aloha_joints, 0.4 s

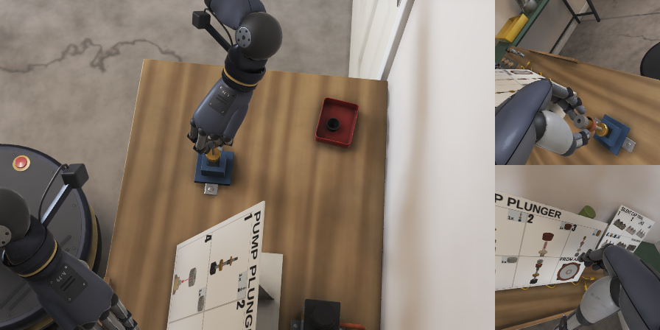R joints 97 14 -74 81 -120 93 -118, 622 -7 312, 0 0 -100, 100 0 0, 96, tips 15 -12 123, 21 106 124, 4 106 125, -13 107 122, -28 104 102. L joints 86 66 -87 83 123 -78 -74, 513 344 149, -1 1 -100, -4 100 1, 21, tips 15 -29 124, 24 -67 125, 6 -65 125, -10 -42 56, -22 -42 51. Torso joints 718. Base. Camera 927 -73 1360, -25 31 -92, 77 64 1
[1.506, 1.147, -1.522, 1.446, 2.154, -1.370, -1.296, 0.22, 0.015, -0.029, 0.124, 0.024, -0.067, 0.125, 0.006, -0.065, 0.125, -0.010, -0.042, 0.056, -0.022, -0.042, 0.051, 1.697, 0.251, -1.288, 1.414, -2.087, 1.618, -2.064, 1.00, 0.015, -0.012, 0.123, 0.021, 0.106, 0.124, 0.004, 0.106, 0.125, -0.013, 0.107, 0.122, -0.028, 0.104, 0.102, 0.718, 0.000, 0.000, 0.000]

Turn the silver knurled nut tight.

[1.513, 1.360, -1.546, 1.825, 1.747, -0.930, -0.341, 0.26, 0.015, -0.027, 0.124, 0.024, -0.068, 0.125, 0.006, -0.067, 0.125, -0.010, -0.040, 0.061, -0.022, -0.040, 0.055, 1.697, 0.251, -1.288, 1.414, -2.088, 1.618, -2.064, 1.00, 0.015, -0.012, 0.123, 0.021, 0.106, 0.124, 0.004, 0.106, 0.125, -0.013, 0.107, 0.122, -0.028, 0.104, 0.102, 0.718, 0.000, 0.000, 0.000]
